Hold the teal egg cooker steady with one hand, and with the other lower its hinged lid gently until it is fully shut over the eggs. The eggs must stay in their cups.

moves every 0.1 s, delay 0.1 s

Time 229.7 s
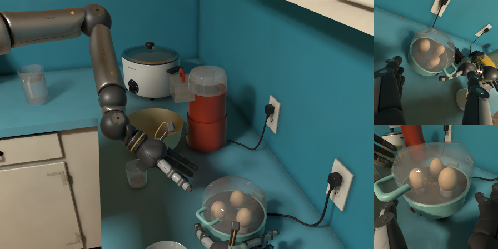C531 R524668401517528595598500482126t500409635i523602629m500591636r477598632e441624312 L496645426580553472497457410126t500576645i523426647m500426647r477426647e423567516

R496467481 L490477503e495485506
R497464484t500495495r500502498 L493479502e496486504
R498465489i500501499 L494484502e496488503
R498469493 L495487502
R497478496 L497491502
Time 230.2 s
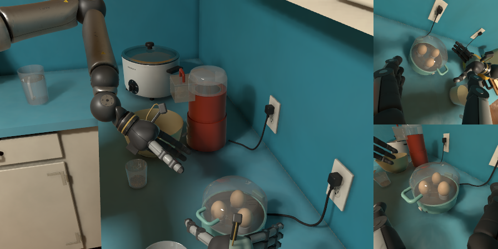C531 R523652392517528594598500482126t500398625i523601629m500603629r477601629e438621303 L492635427580553472497457410126t500576645i523426647m500426647r477426647e421561519

R498486498 L498494501
R499494500 L498497501
hold
hold
hold
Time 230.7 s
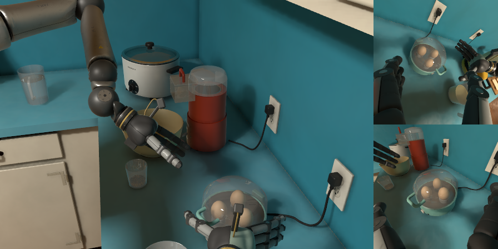C531 R523646391517528595598500482126t500398625i523601629m500603629r477601629e437620301 L491632428580553472497457410126t500576645i523426647m500426647r477426647e420559519

hold
hold
hold
hold
hold
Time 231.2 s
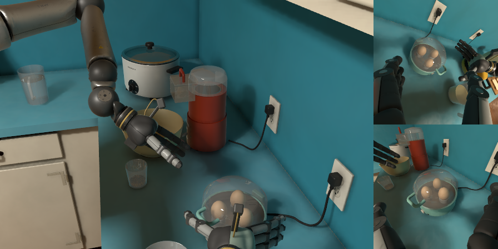C531 R522646391517528595598500482126t500398625i523601629m500603629r477601629e437620301 L491632428580553472497457410126t500576645i523426647m500426647r477426647e420559519

hold
hold
hold
hold
hold
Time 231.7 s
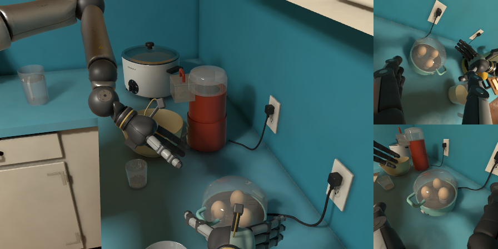C531 R522646391517528595598500482126t500398625i523601629m500603629r477601629e437620301 L491632428580553472497457410126t500576645i523426647m500426647r477426647e420559519

done
